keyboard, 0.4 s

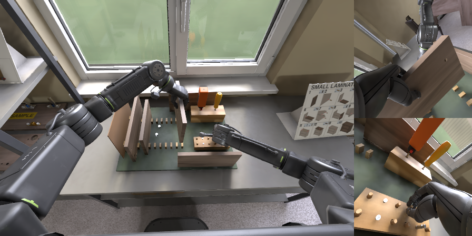R 190 664 391, -1 100 0, 31 0 95, 1, tips 13 32 103, 20 45 104, 5 46 104, -9 35 48, -18 35 44. L 12 490 444, 0 100 0, -100 0 -2, 9, tips 14 -28 104, 18 -50 106, 3 -49 106, -10 -53 103, -25 -53 92. Base. Head -2 52. Camera 1463, 0 79 61, 100 0 0

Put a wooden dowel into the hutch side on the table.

R> r29 x1 thumb -1 -1 1 index -1 1 0 middle 0 1 1 L> x9
